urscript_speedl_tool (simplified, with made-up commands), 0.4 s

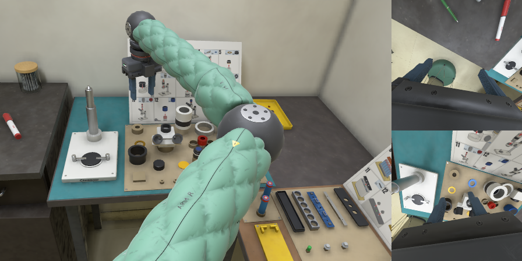R -120 510 876, 0 100 0, 79 0 62, 53. L -581 425 594, 0 100 0, 90 0 44, 110. Camera 680, 6 59 81, 100 -10 0

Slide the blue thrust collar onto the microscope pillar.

right: speedl(in_tool([-0.016, 0.044, 0.029, 0.01, 0.00, -0.73]), a=5)
right: rq_move(133)
left: speedl(in_tool([0.000, 0.000, 0.000, 0.00, 0.00, 0.00]), a=5)
left: rq_move(0)
